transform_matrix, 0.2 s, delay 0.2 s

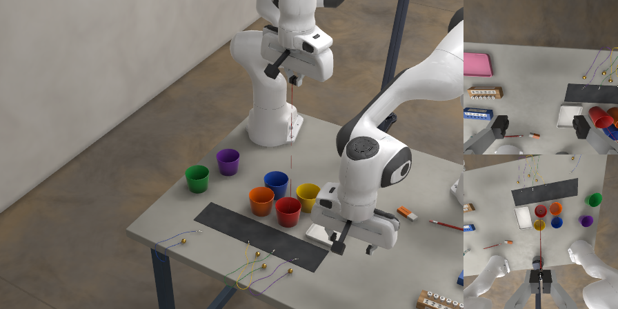R 409 -114 1327, 0 0 -100, -21 -98 0, 4. L 636 149 1076, 0 0 -100, 0 -100 0, 80. Camera 1726 478 2197, -68 -41 -61, -49 87 -3
right matrix: 0.977 -0.213 -0.002 0.409 -0.213 -0.977 0.004 -0.114 -0.003 -0.003 -1.000 1.327; gripper: 0.004
left matrix: 1.000 0.000 0.000 0.636 0.000 -1.000 0.000 0.149 0.000 0.000 -1.000 1.076; gripper: 0.080

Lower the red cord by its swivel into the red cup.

right gripper: 0.000
